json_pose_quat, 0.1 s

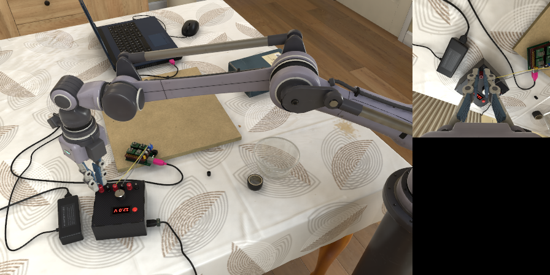R 660 147 83, 0 0 -100, -30 -96 0, 9. Camera 242 555 715, 26 -68 -69, -93 -36 -1
{"arm": {"position": [0.660, 0.147, 0.083], "rotation": [0.002, -0.989, 0.150, 0.001], "gripper": 0.009}}

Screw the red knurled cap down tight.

{"arm": {"position": [0.660, 0.151, 0.083], "rotation": [0.002, -0.995, -0.095, 0.001], "gripper": 0.012}}
